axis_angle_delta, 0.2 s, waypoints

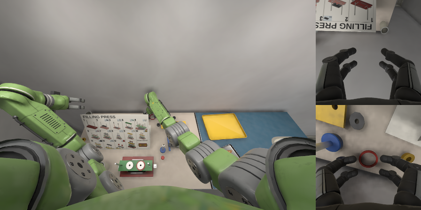R 543 44 870, 1 0 -100, -35 94 0, 49, tips 18 -33 132, 18 33 132, -18 33 132, -18 -33 132. L 439 458 1198, 50 1 -87, 0 100 1, 58, tips 19 37 147, 18 -37 147, -18 -37 146, -18 37 147. Base. Camera 105 2 1682, 56 0 -83, -1 -100 0

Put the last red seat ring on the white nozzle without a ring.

right position: 0.0 0.0 -0.8; rotation: 0.39 -0.89 -0.24 0.2; gripper: 5.0; thumb: 0.0 0.0 -0.1; index: 0.0 0.0 0.0; middle: 0.0 0.0 0.0; ring: 0.0 0.1 0.0
left position: 0.0 0.0 0.0; gripper: 5.8; thumb: -0.1 0.0 -0.1; index: 0.0 -0.1 0.0; middle: 0.0 0.0 0.1; ring: 0.0 0.0 0.0
base: 0.0 0.0 0.0
